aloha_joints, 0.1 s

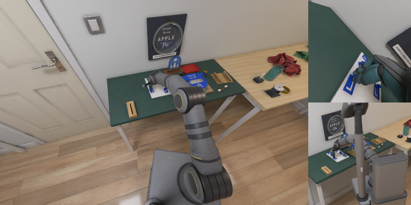R joints -19 54 12 67 -26 24 21, 618 277 828, 0 0 -100, 93 37 0, 1, tips 12 30 105, 20 43 106, 6 46 106. Torso joints 496. Base. Camera 13 169 1460, 59 8 -80, 13 -99 0
[-0.327, 0.950, 0.211, 1.164, -0.451, 0.419, 0.364, 0.02, 0.012, 0.030, 0.105, 0.020, 0.043, 0.106, 0.006, 0.046, 0.106, 0.496, 0.000, 0.000, 0.000]

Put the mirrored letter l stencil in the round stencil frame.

[-0.324, 0.944, 0.215, 1.163, -0.450, 0.426, 0.360, 0.00, 0.014, 0.044, 0.101, 0.019, 0.041, 0.104, 0.005, 0.044, 0.104, 0.496, 0.000, 0.000, 0.000]
